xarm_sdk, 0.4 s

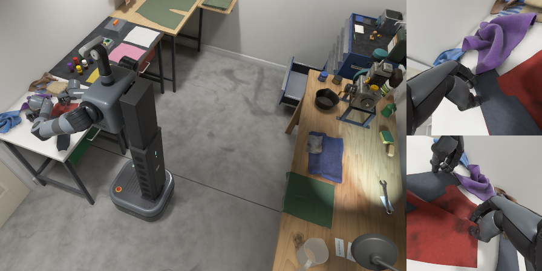R 596 -125 15, 3 1 -100, 99 16 3, 10, tips 17 38 122, 25 64 124, 6 65 124, -14 62 121. L 672 62 20, -14 4 -99, -99 -7 13, 30, tips 17 -23 123, 26 -70 125, 6 -70 125, -15 -70 121. Base. Camera -707 823 1531, 16 -57 -80, -93 -35 6
right.set_servo_cartesian([596.4, -124.8, 15.3, 178.2, -0.5, 99.3])
right.set_gripper_position(92)
right.move_thumb(17.5, 37.8, 121.5)
right.move_index(25.1, 63.9, 123.9)
right.move_middle(5.6, 65.4, 123.7)
right.move_ring(-13.9, 61.9, 120.9)
left.set_servo_cartesian([672.2, 62.3, 19.8, 172.3, 2.9, -86.5])
left.set_gripper_position(266)
left.move_thumb(16.9, -23.5, 123.1)
left.move_index(25.6, -70.1, 124.6)
left.move_middle(5.6, -69.8, 125.0)
left.move_ring(-14.7, -70.5, 120.7)
base.move(0.0, 0.0, 0.0)

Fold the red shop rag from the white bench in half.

right.set_servo_cartesian([595.6, -126.0, 9.4, 178.9, -0.6, 99.3])
right.set_gripper_position(54)
right.move_thumb(17.7, 41.7, 121.0)
right.move_index(25.1, 60.5, 123.3)
right.move_middle(5.6, 64.4, 123.8)
right.move_ring(-13.9, 60.9, 120.9)
left.set_servo_cartesian([672.2, 62.3, 16.7, 171.9, 3.0, -86.5])
left.set_gripper_position(268)
left.move_thumb(17.0, -23.3, 123.1)
left.move_index(25.6, -69.9, 125.5)
left.move_middle(5.6, -69.7, 124.8)
left.move_ring(-15.1, -70.4, 120.8)
